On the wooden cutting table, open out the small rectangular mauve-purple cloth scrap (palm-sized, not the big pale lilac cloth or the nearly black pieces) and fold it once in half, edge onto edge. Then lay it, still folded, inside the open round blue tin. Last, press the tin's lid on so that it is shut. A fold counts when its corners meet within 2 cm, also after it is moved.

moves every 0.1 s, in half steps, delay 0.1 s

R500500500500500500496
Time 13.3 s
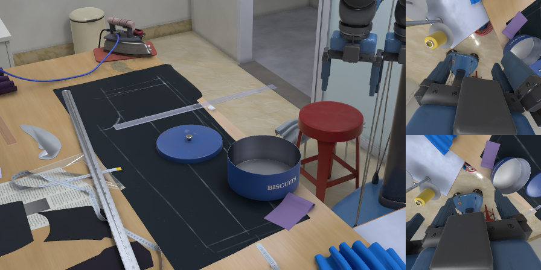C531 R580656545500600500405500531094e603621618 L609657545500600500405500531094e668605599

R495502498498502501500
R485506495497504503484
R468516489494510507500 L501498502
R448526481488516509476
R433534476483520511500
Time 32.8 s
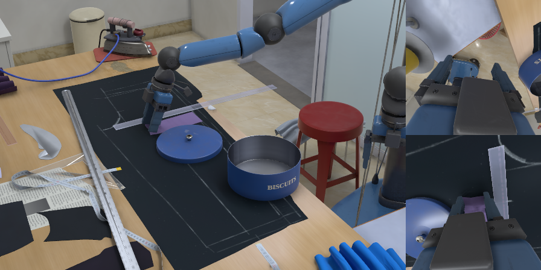C531 R453736647468594486455498589047e548665672 L609710545500600500405500531094e668658599

R532444516512466493495
R550458526519444493500
R566486533525424493500
R571504535527414492496
R574510536527412492492
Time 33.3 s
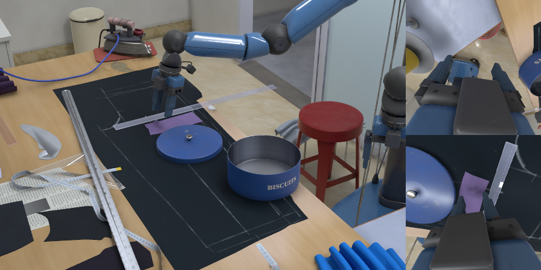C531 R463726653478597488423490563042e554675675 L609710545500600500405500531094e668658599

R574510536522412490500
R573510534519412488496
R571510535517414487500
R566510533514420486500
R550508524509440490500
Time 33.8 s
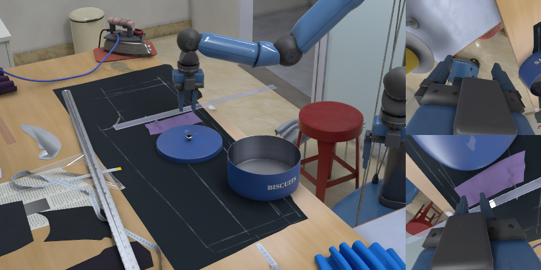C531 R485729663495600497403495476030e564686678 L609710545500600500405500531094e668658599

R532506516505462492500
R516502509502480495500
hold
hold
hold
R500508500
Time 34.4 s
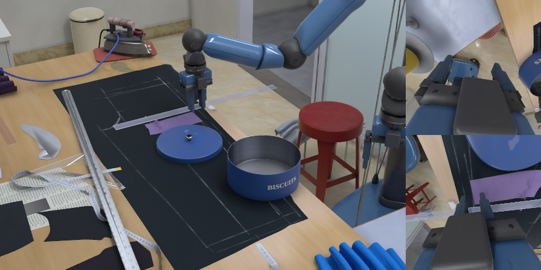C531 R491730666500600500413500452030e567689679 L609710545500600500405500531094e668658599

R499520503500498500500
R500528504
R497530503500498500500
R497528503500496500500
R499522503500496500492
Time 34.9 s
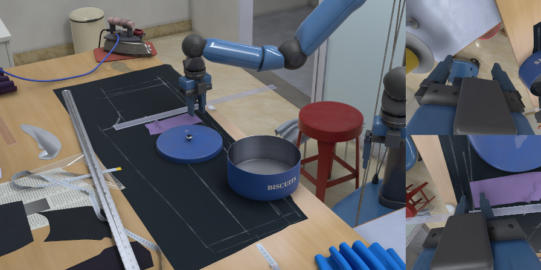C531 R490736667501600500413501450030e568690679 L609710545500600500405500531094e668658599

R498512501
R495504498500500500485
R492504497
R494504496500500500490
R494504496
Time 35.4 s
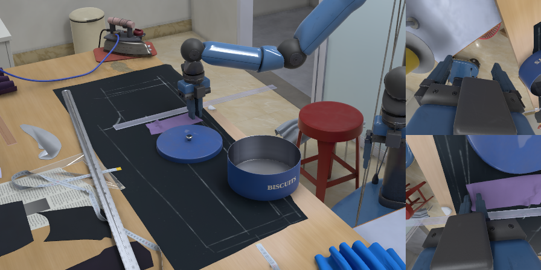C531 R489738666500600500414500449015e567689679 L609710545500600500405500531094e668658599

R494504496502500499495
hold
R497504499
hold
R499504498
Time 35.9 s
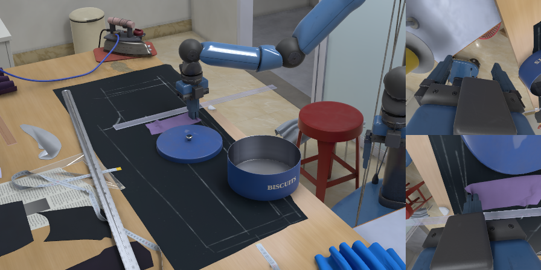C531 R488738666500600500414500449002e566688679 L609709545500600500405500531094e668658599

hold
hold
R495494498
R489482494498502501500
R478464487
R468452482498502501500
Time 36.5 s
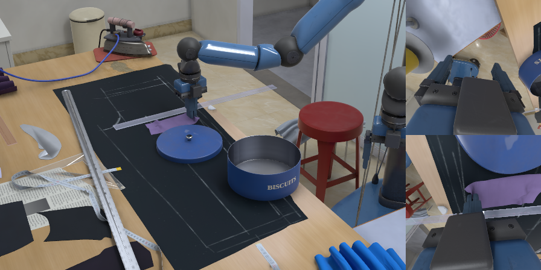C531 R486737665500600500414500449002e565687678 L609710545500600500405500531094e668658599

R457456478497502503500
R449466472497504508500
R443478468494504511500
R438492466492504514500
R440506467492504518500
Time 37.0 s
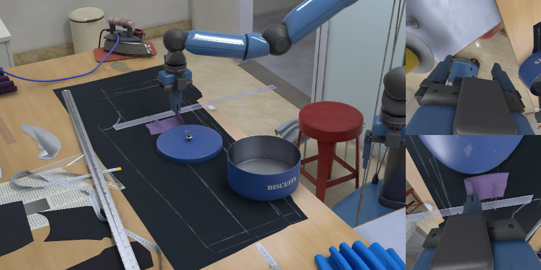C531 R474727658495600497413494452002e555676675 L609710545500600500405500531094e668658599

R445516469489502521500
R454526475490502519500
R462530480490502514500
R473528485494502511500
R482522492497502508500
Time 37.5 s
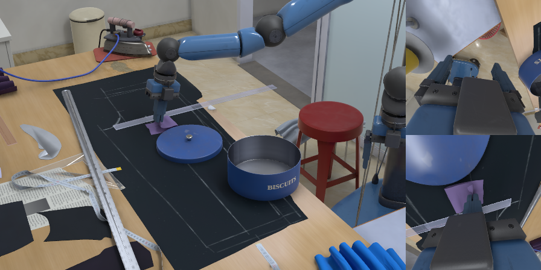C531 R459733650479597488414476455002e549667673 L609710545500600500405500531094e668658599

R492512497
hold
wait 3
R500500500500500500524
hold
hold
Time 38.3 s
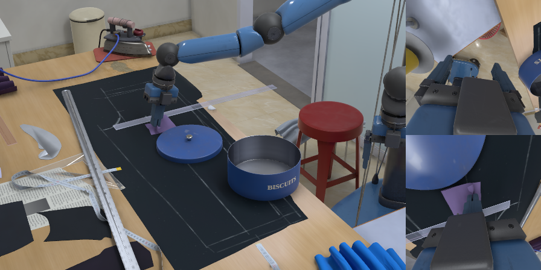C531 R457735649477596487414474456002e548665673 L609710545500600500405500531094e668658599

hold
hold
hold
hold
hold
